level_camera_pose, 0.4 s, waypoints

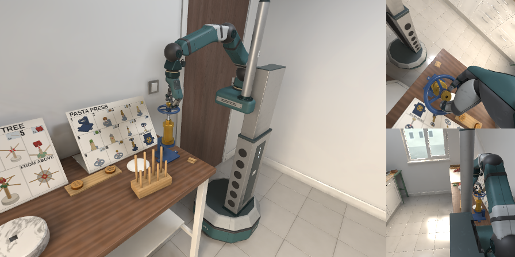R -86 348 943, -41 80 44, 53 60 -59, 17, tips 15 25 124, 15 70 125, 6 43 74. Base. Camera 1528, 4 45 89, 100 -8 0
R478587486459580544553560441017t500500500i500500500m500500500 B500500500

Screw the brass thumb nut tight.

R479587487440580497580560504017i500498499
